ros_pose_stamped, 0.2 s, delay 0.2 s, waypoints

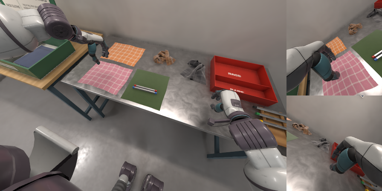R 598 -212 105, 45 4 -89, 89 5 46, 23, tips 21 36 154, 30 80 155, 6 79 154. L 567 466 193, -1 -1 -100, -100 0 1, 50, tips 21 -23 153, 30 -93 155, 6 -93 154. Base. Head 24 57. Camera 198 28 584, 49 22 -84, 41 -91 0
right_pose: {position: {x: 0.5982, y: -0.2121, z: 0.1053}, orientation: {x: 0.665, y: 0.709, z: 0.174, w: 0.158}}
right_gripper: {position: 0.0233}
right_thumb: {thumb_x: 0.0214, thumb_y: 0.0359, thumb_z: 0.1535}
right_index: {index_x: 0.0302, index_y: 0.0800, index_z: 0.1548}
right_middle: {middle_x: 0.0055, middle_y: 0.0793, middle_z: 0.1539}
left_pose: {position: {x: 0.5673, y: 0.4665, z: 0.1927}, orientation: {x: 0.707, y: -0.707, z: 0.000, w: 0.004}}
left_gripper: {position: 0.0501}
left_thumb: {thumb_x: 0.0212, thumb_y: -0.0228, thumb_z: 0.1531}
left_index: {index_x: 0.0297, index_y: -0.0933, index_z: 0.1547}
left_middle: {middle_x: 0.0061, middle_y: -0.0932, middle_z: 0.1544}
base: {forward: 0.0000, left: 0.0000, turn_left: 0.000}
head: {pan: 0.421, tilt: 1.001}

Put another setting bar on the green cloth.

right_pose: {position: {x: 0.6036, y: -0.2974, z: 0.1053}, orientation: {x: 0.667, y: 0.708, z: 0.172, w: 0.153}}
right_thumb: {thumb_x: 0.0217, thumb_y: 0.0366, thumb_z: 0.1529}
right_middle: {middle_x: 0.0056, middle_y: 0.0794, middle_z: 0.1539}
left_pose: {position: {x: 0.5673, y: 0.4658, z: 0.1932}, orientation: {x: 0.707, y: -0.707, z: 0.000, w: 0.000}}
left_gripper: {position: 0.0498}
left_thumb: {thumb_x: 0.0213, thumb_y: -0.0230, thumb_z: 0.1531}
left_index: {index_x: 0.0296, index_y: -0.0936, index_z: 0.1543}
left_middle: {middle_x: 0.0060, middle_y: -0.0926, middle_z: 0.1535}
head: {pan: 0.420, tilt: 1.001}
